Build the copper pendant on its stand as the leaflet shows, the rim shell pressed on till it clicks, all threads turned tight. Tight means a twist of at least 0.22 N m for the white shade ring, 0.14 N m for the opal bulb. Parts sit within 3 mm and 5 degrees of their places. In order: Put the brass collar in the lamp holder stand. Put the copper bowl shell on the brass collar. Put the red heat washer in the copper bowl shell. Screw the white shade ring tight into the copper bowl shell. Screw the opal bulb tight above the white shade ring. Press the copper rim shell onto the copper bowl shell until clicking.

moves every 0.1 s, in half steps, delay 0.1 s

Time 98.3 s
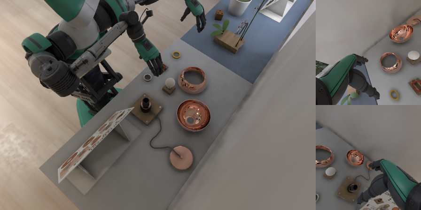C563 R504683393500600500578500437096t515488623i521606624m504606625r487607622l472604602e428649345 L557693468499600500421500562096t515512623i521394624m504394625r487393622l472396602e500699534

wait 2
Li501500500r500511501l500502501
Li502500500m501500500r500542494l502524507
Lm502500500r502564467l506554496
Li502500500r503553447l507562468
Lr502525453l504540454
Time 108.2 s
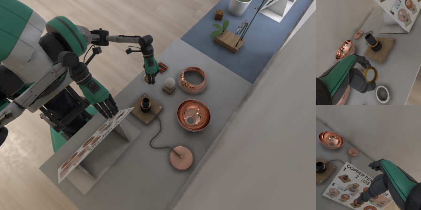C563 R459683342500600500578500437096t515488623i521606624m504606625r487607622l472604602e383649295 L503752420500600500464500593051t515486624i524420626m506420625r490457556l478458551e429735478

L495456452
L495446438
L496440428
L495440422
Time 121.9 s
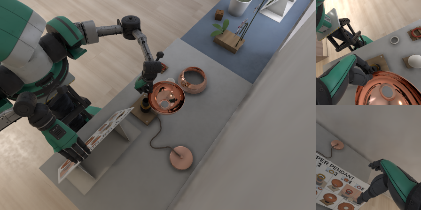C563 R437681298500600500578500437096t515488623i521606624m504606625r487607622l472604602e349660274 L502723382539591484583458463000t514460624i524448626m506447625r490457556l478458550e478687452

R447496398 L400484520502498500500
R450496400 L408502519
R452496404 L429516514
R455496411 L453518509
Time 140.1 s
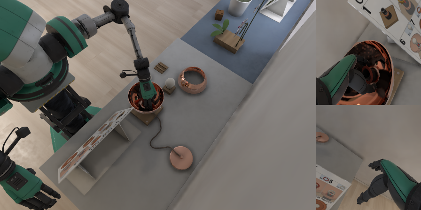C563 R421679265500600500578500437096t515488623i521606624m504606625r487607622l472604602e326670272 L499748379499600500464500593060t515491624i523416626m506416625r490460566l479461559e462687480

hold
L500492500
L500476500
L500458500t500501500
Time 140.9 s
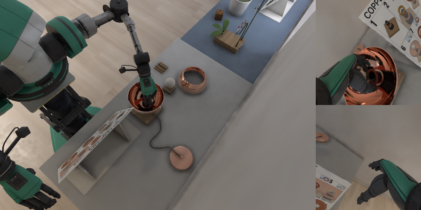C563 R421679265500600500578500437096t515488623i521606624m504606625r487607622l472604602e326670272 L499738379500600500466500594061t515492625i523416626m506416625r490460566l479461559e461686481

L505494503500550500500t500492500i500510500m500510500
L505498503500558500500t500490500i500512500m500512500
L505498503500560500500t500490500i500505500m500505500
L505498503500562500500t500500499
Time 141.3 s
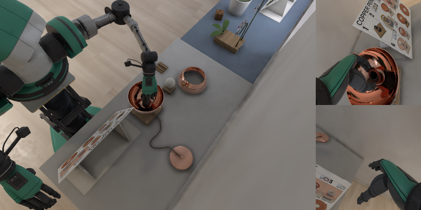C563 R421679265500600500578500437096t515488623i521606624m504606625r487607622l472604602e326670272 L500737380500600500500500600043t515484625i523427626m506426625r490460566l479461559e463688478

L505498503500562500500t500497499i500503499m500503499r500500499l500500499
L505500503500562500500t500499500i500502500m500502500r500500501l500500501
L505500503500562500500t500498500i500501500m501500500r499500500
L505498503500560500500t500496500i500501500m500501500r500499499l500500499
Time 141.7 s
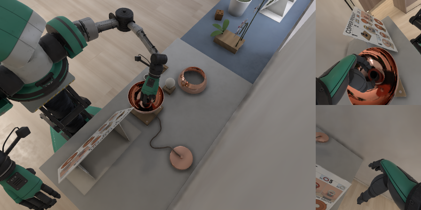C563 R421679265500600500578500437096t515488623i521606624m504606625r487607622l472604602e326670272 L501736380500600500541500591037t515481624i523429625m506428625r490460566l479461559e468693471

L503498504500552500500t500499500i501500500m500499500r500499500l501500500
L502500502500538500500t500496500i500502500m500502500r500500499l500500499
Lt500499500i501500500m500501500r500500501l500500501
Lt500496500i500502500r500501500l499500500
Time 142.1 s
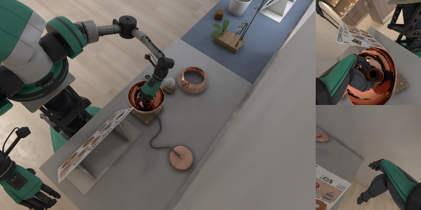C563 R421679265500600500578500437096t515488623i521606624m504606625r487607622l472604602e326670272 L502736381499600499568501573034t515478624i524429625m506428625r490460565l479461559e472697463

L498498502502500500500t500501500i500499500r500500501l500500501
Lt500501500
L500500500t500501500
hold
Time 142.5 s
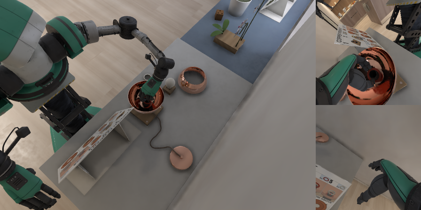C563 R421679265500600500578500437096t515488623i521606624m504606625r487607622l472604602e326670272 L501736381499600500569500573034t515478624i524429625m506429625r490460566l478461560e473698462

L502508500e499494504
L500516502
L500518502
L498514500
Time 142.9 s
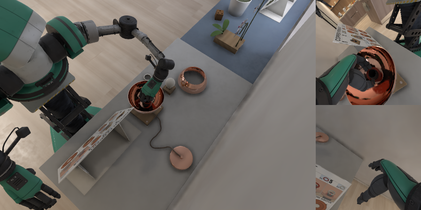C563 R421679265500600500578500437096t515488623i521606624m504606625r487607622l472604602e326670272 L502738381499600500569500573034t515478624i524429625m506429625r490460566l479461560e473697463

L497510496
L495508495
L495506495
L495506497
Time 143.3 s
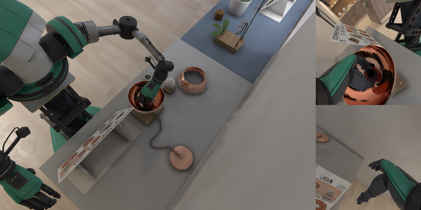C563 R421679265500600500578500437096t515488623i521606624m504606625r487607622l472604602e326670272 L501741380499600500569500573034t515478624i524429625m506429625r490460566l479461560e473698462

L495506497
L495506497
L495506497
L495506497
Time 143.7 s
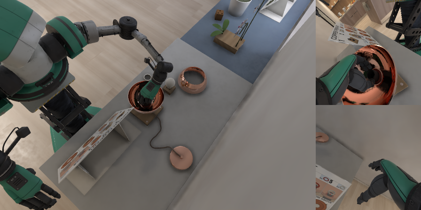C563 R421679265500600500578500437096t515488623i521606624m504606625r487607622l472604602e326670272 L500742380499600500569500573034t515478624i524429625m506429625r490460566l479461560e473698462

hold
hold
hold
L500478500
L500452500500496498500t500503500i500497500m500497500
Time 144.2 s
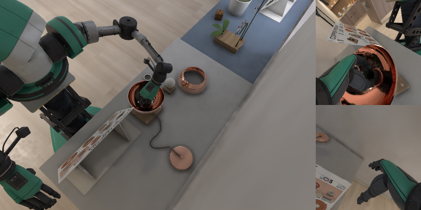C563 R421679265500600500578500437096t515488623i521606624m504606625r487607622l472604602e326670272 L500742379499600500569500573034t515478624i524429625m506429625r490460566l479461560e473698462

L498422502500484498500t500509500i500492500m500491500
L497410510500474500500t500514500i500486500m500486500
L501420536500466500500t500513500i500487500m500487500
L501444564500462500500t500509500
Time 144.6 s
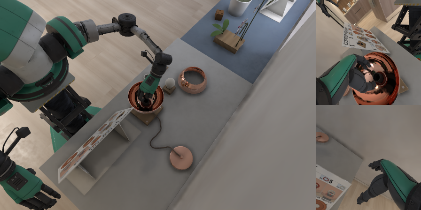C563 R421679265500600500578500437096t515488623i521606624m504606625r487607622l472604602e326670272 L500727380500600500559500581054t515487625i524418626m506418625r490460566l479461560e472695465

L503470592500460502500
L503484609500460502500
L504494617500460500500
L502502617500460500500e403422572
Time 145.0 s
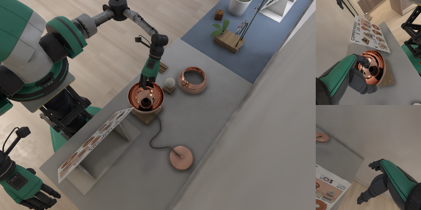C563 R421679265500600500578500437096t515488623i521606624m504606625r487607622l472604602e326670272 L501721399500600500535500594066t515494624i524413625m506413625r490460566l479461560e461684481

L501514609500460500500
L502526601500460502500
L504546586500460502500
L504566570500460500500
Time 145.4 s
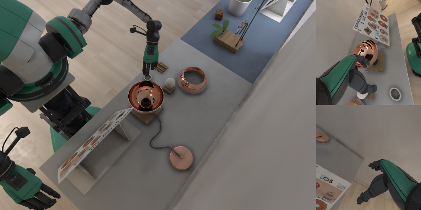C563 R421679265500600500578500437096t515488623i521606624m504606625r487607622l472604602e326670272 L501726422500600500504500600066t515494624i524413625m506413625r490460566l479461560e438668494

L501588552500460500500
L501602538500462500500
L502606528500464500500
L501600522502466500500
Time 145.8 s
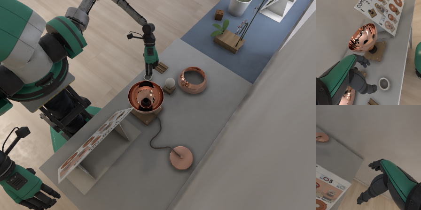C563 R421679265500600500578500437096t515488623i521606624m504606625r487607622l472604602e326670272 L501743430499600499480501598066t515494624i524413625m506413625r490460566l479461560e433666496

L501580518502472500500
L499554510500482498500
L499526506500492498500
hold
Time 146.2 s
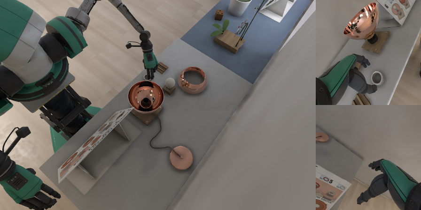C563 R421679265500600500578500437096t515488623i521606624m504606625r487607622l472604602e326670272 L501757434500600500464500593066t515494624i524413625m506413625r490460566l479461560e435666495

hold
L500500500
hold
L500508500t500498500i500501500m500501500
L500522502t500493500i500503500m500503500r500500499l500500499
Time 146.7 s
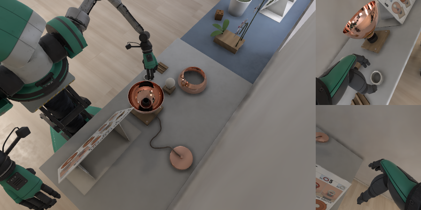C563 R421679265500600500578500437096t515488623i521606624m504606625r487607622l472604602e326670272 L501758434500600500464500593066t515494624i524413625m506413625r490460566l479461560e435666495

L498536502t500498500i500501500m500501500r499500500
L500542502t500494500i500503500m500503500r500500499
L500542502t500502500i500501500m500501500r500500501l501500500
L500536502500498500500
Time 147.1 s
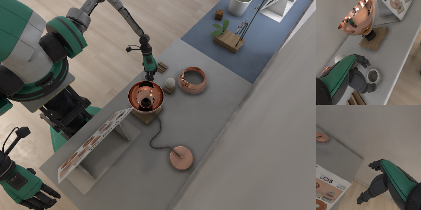C563 R421679265500600500578500437096t515488623i521606624m504606625r487607622l472604602e326670272 L501765434500600500464500593059t515489625i524415625m506415625r490460566l478461559e437669495

L498524500m500499500
Lt500501500i500499500
hold
L500500500
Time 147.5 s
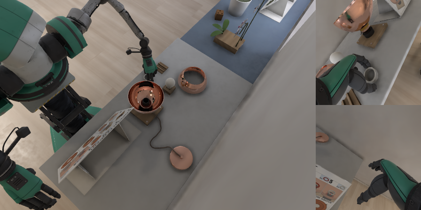C563 R421679265500600500578500437096t515488623i521606624m504606625r487607622l472604602e326670272 L501769434500600500463500593061t515491625i524415625m506415625r490460567l479461559e439671495

Lt500495500i500506500m500506500
Lt500489500i500512500m500511500
Lt500489500i500512500m500512500
Lt500499500i500501500m500501500
Lt500496499i500500499m500500499r500500499
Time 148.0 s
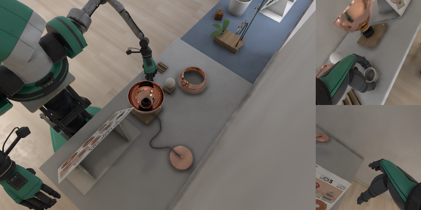C563 R421679265500600500578500437096t515488623i521606624m504606625r487607622l472604602e326670272 L501770434500600500463500593047t515485625i524424626m506423625r490460567l479461559e439671495

Lt501490498i499502499m500502499r500500497l500500498
Lt501487498i499505499m500505499
Lt501490499r500500497l501500497
Lt500489499i500508500m500508499r500500497
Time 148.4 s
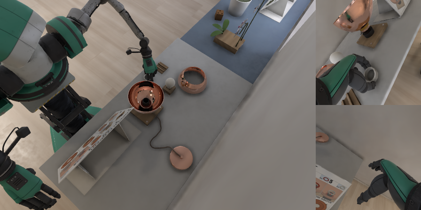C563 R421679265500600500578500437096t515488623i521606624m504606625r487607622l472604602e326670272 L501770434500600500463500593046t515483624i524423625m506422625r490460564l479461558e439671495

Lr500500497l501499497
Lt500488498r500500497
Lt500487498i499506499r500500497l500500498
Lr500500497l500500498
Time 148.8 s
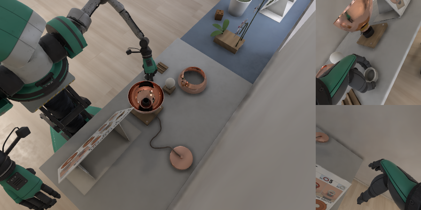C563 R421679265500600500578500437096t515488623i521606624m504606625r487607622l472604602e326670272 L501770434500600500463500593045t515484624i524425626m506423625r490460561l479460554e439671495

L500496500
L500484500
L500472500t501487498r500499498l500499498
L500456500
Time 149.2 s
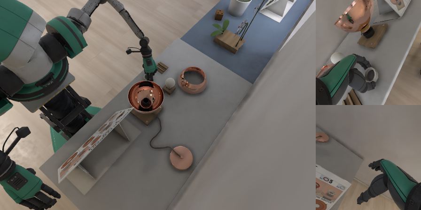C563 R421679265500600500578500437096t515488623i521606624m504606625r487607622l472604602e326670272 L501768435500600500463500593045t515484624i524424625m506423625r490460558l479460553e439671495

L498448500
L498454500r499499499l500499499
L500468500
L500484500
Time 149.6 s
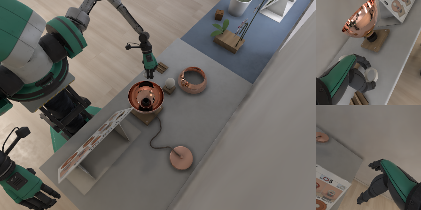C563 R421679265500600500578500437096t515488623i521606624m504606625r487607622l472604602e326670272 L501759434500600500463500593045t515484624i524424625m506423625r490459556l478459551e435667496

Lr500498499
L500498500
hold
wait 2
L499482490500494500500
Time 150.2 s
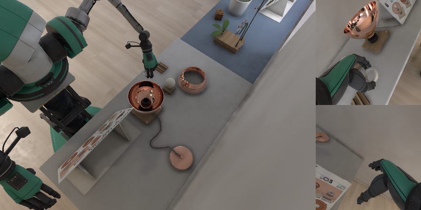C563 R421679265500600500578500437096t515488623i521606624m504606625r487607622l472604602e326670272 L501757434500600500463500593045t515484624i524424625m506423625r490457556l478458550e434666496

L499462480500484500500
L499436466500474500500
L498420458500466500500e486424476
L497410450500462500500e487406462
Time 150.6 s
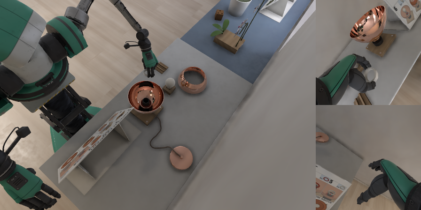C563 R421679265500600500578500437096t515488623i521606624m504606625r487607622l472604602e326670272 L501749430500600500452500588045t515484624i524424625m506423625r490457556l478458550e432661495

L497408448500460500500
L498410446500460500500
L498414444500460500500e484402430
L497424438500460500500e485414425
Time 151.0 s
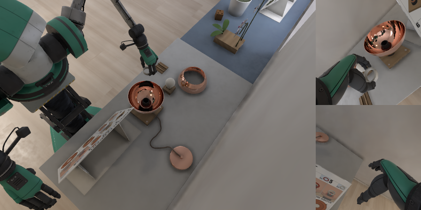C563 R421679265500600500578500437096t515488623i521606624m504606625r487607622l472604602e326670272 L501730420500600501430500571045t515484624i524424625m506423625r490457556l478458550e429641485

L496436432498460500500e491426422
L496456426498462502500e505448433
L497468422498464502500e521472451
L496488418498462500500e545490459
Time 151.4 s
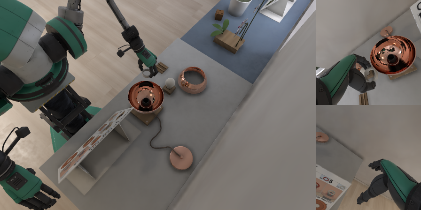C563 R421679265500600500578500437096t515488623i521606624m504606625r487607622l472604602e326670272 L500719406500600501414499551045t515484624i524424625m506423625r490457556l478458550e428626470

L498502413498460498500e569504460
L498524415498460500500e589518455
L499542423498460500500e600532448
L499562437498460500500e604546447
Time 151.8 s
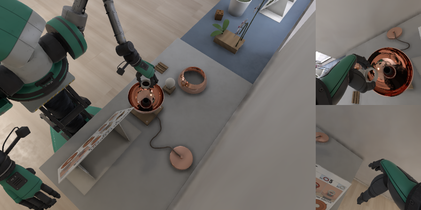C563 R421679265500600500578500437096t515488623i521606624m504606625r487607622l472604602e326670272 L500721389499600501404499527045t515484624i524424625m506423625r490457556l478458550e441626461

L499576450498462498500e602560449
L499570466498468498500e585562458
L497554478498478498500e560552469
L498528488498488500500e534532485
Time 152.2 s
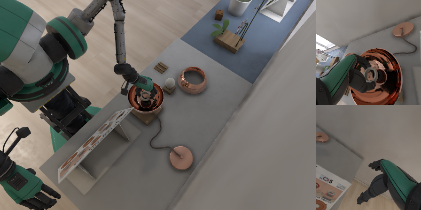C563 R421680265500600500578500437096t515488623i521606624m504606625r487607622l472604602e326670272 L500734380500600501400500503045t515484624i524424625m506423625r490457556l478458550e460636450

L497514496e513514494
Le502504500
hold
hold
